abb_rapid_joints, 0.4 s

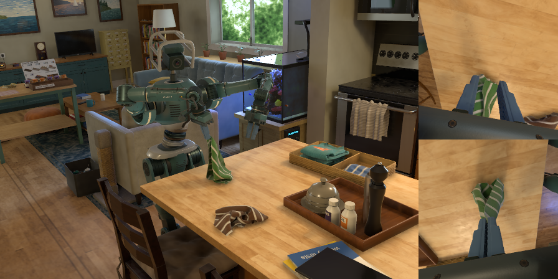R joints 122 35 -112 89 126 -77 -43, 491 -121 235, 0 27 -96, -100 -1 0, 2. L joints 106 48 -102 100 114 -72 -42, 471 154 163, 1 -36 -93, 100 0 1, 30. Torso joints 458. Base. Camera 1942 -1122 843, -77 54 -33, 59 81 -5
T_ROB_R: MoveAbsJ [121.5,34.7,-111.6,88.9,125.9,-76.8,-43.1], vmax, fine, tool0;
T_ROB_R: g_MoveTo 1.8;
T_ROB_L: MoveAbsJ [106.5,48.3,-102.1,100.0,114.3,-72.2,-42.1], vmax, fine, tool0;
T_ROB_L: g_MoveTo 29.7;
Set_torso [458.2];
Set_base [0.0,0.0,0.0];

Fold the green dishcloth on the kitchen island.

T_ROB_R: MoveAbsJ [118.6,42.9,-113.9,91.9,124.9,-73.1,-49.4], vmax, fine, tool0;
T_ROB_R: g_MoveTo 0.0;
T_ROB_L: MoveAbsJ [107.2,43.4,-103.8,100.9,112.4,-70.7,-36.8], vmax, fine, tool0;
Set_base [0.1,-0.1,0.0];
